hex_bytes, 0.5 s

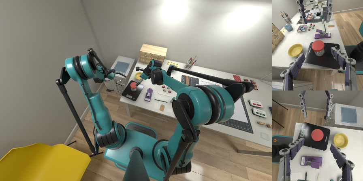R 25 662 484, -39 90 18, 41 0 91, 92. L -110 709 516, 81 57 -10, -11 -1 -99, 92. Camera 861, 0 87 50, 100 0 0

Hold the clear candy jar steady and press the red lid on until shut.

done
